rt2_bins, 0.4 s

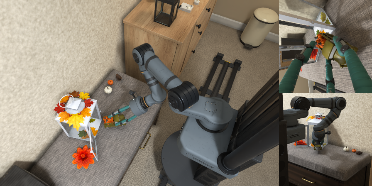R 524 128 94, 63 54 -56, 35 -84 -41, 61. Base. Camera 180 535 1152, 24 -50 -83, -88 -47 3

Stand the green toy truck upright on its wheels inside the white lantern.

0 122 158 127 127 129 79 163 128 128 128
